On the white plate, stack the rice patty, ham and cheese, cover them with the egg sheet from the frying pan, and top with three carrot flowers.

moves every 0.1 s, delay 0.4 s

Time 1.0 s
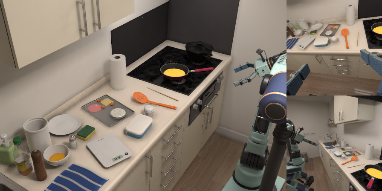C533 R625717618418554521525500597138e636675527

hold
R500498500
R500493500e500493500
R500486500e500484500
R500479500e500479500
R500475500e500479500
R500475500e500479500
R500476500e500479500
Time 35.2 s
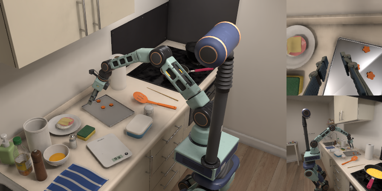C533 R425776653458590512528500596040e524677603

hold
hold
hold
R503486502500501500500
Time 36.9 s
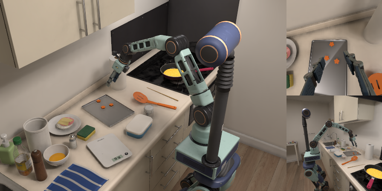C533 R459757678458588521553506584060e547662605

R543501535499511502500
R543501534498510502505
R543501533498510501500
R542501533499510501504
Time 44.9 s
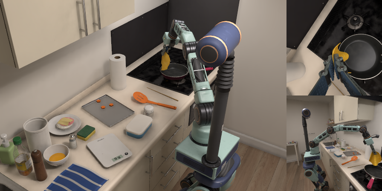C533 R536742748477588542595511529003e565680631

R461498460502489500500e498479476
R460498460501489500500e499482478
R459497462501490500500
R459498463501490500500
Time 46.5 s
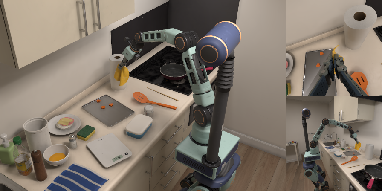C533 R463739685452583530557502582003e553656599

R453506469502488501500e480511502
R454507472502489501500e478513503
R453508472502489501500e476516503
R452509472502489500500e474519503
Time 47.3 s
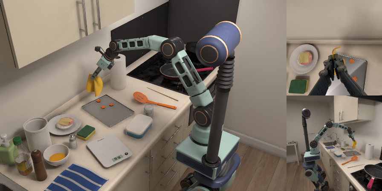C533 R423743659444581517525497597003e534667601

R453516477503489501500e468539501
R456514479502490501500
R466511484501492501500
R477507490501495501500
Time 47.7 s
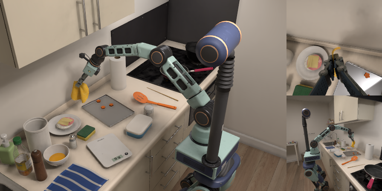C533 R402750649442581511509494599003e520680602

R489502496
hold
hold
R500498501500500501500
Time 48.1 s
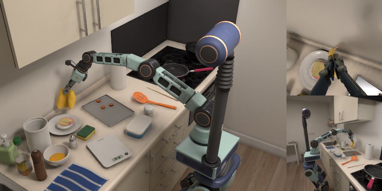C533 R387755642441581505497491600003e508697601

hold
hold
R500500500
hold
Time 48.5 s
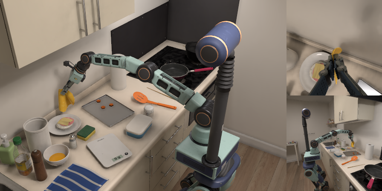C533 R386755642441580505497491600003e508698601

hold
R500507499502500498500
R500517499505501496500
R499525497506502495500
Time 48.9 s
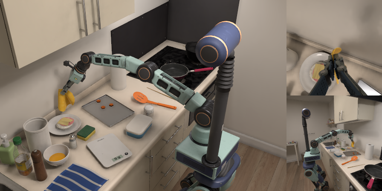C533 R386755642440580505497491600003e508698601

R499525495507502494500
R500524492508502494500
R500523487507501494500
R500521484507501494500
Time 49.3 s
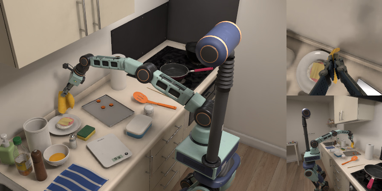C533 R386761641444583510497486599003e506700598

R500520483508501494500
R500518480508500496500
R500515479508500498500
R501514478508500499500
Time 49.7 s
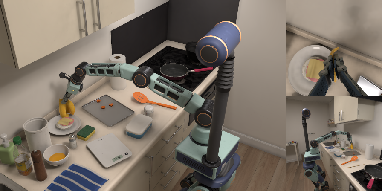C533 R386771636452586520497476597003e501702591

R501514477508500499500
R502512477508501500500
R502510476508501500500e496495464
R502510476508500500500e495499459
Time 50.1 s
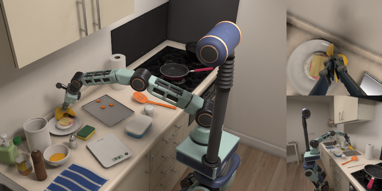C533 R386778627456584530496464593003e499699581

R501509475507500500500e496504456
R501507476507500500500e497507457
R501506479506500500520e498509460
R501504486504500500500e499507472
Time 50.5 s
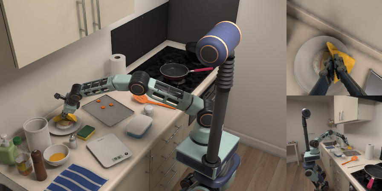C533 R386783617456580541496453588003e497697566

Re500504488
R500500499
R500500500
hold
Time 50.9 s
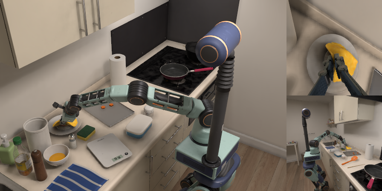C533 R386785608456576547496446584016e496700550

hold
hold
R501499499500500500503
R504494493
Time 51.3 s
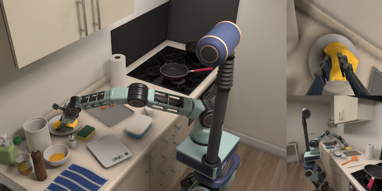C533 R387785608456576547496446584023e496700550

R507489487500500500505e506490484
R509486484e508490479
R509485483e509490479
R510480482e511488477
R513476483e513485476
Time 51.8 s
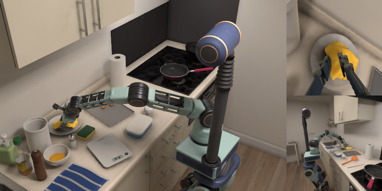C533 R388783605456576547496446584029e497697546

R520478498499501500500e514481484
R526486519497502500505e513479498
R530492536492505501500
R532496542488507501504
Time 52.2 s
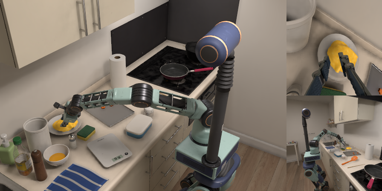C533 R392774598455576547496446584029e502692536

R532497545487507501500
R533498545487507501500
R533499544488506501500
R533500545489506501504
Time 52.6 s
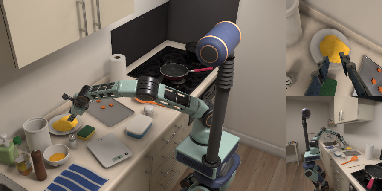C533 R405770610457580542503455589036e507681542

R532501546488507501500
R532502545487507501500
R533505545489506501500
R532509544490505501503
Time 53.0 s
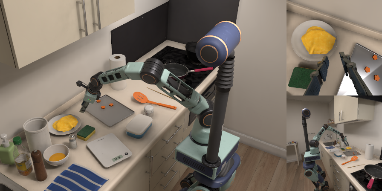C533 R420770629459586531513471595040e513671561

R531516541491505501500
R528521539491505501500
R522519530493504501500
R516515522495503501500
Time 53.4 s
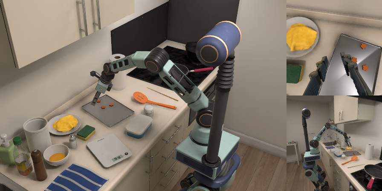C533 R434772648460589520522488597043e519669579

R508509511
hold
hold
hold
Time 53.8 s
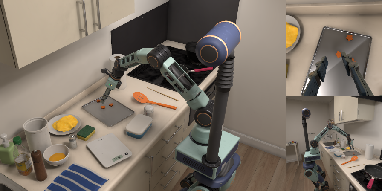C533 R444780662459590513528499596043e521673593

R495511503
R490523505500501500500
R489528505
R490524504
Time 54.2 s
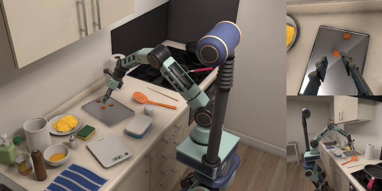C533 R445781662459590512528500596043e521673594

R494520503500500500500
R496516502
R498509501
hold
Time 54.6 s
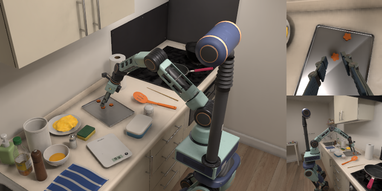C533 R441791664459590513529500596043e516681597

hold
R500501500500500500482
hold
hold
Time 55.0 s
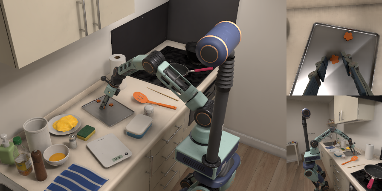C533 R440795665459590513529500596043e515684599

hold
hold
hold
R500492500499500500497
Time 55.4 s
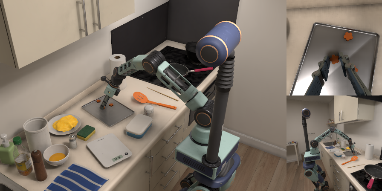C533 R440795665459590513529500596027e515683599

R499483499
R495472495500499500500
R488467488500498500500
R478467479500496500500
R470474471500494500500
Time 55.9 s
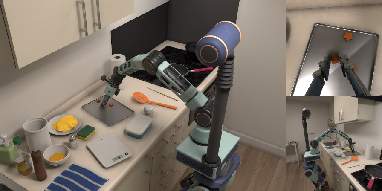C533 R439792665459591512529500596027e516682598

R462481466500493500500
R460488464500492501500
R460494463500492501500
R460498462500492501500
